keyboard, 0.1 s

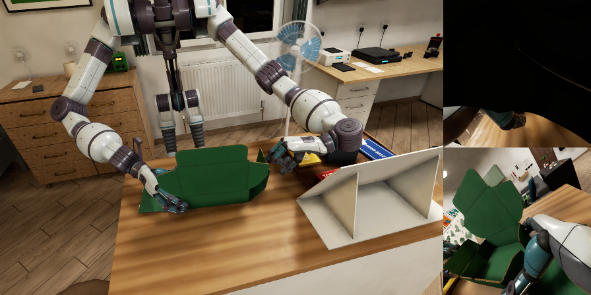R -160 599 625, 93 35 13, 12 6 -99, 119, tips 22 -30 142, 30 147 143, 6 146 144. L 159 558 661, -56 83 -5, 82 56 9, 31, tips 21 -23 153, 22 -93 155, 9 -54 93. Base. Camera 640, -3 57 82, 100 5 0

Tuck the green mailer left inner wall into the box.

L> a9 s1 j1 x1
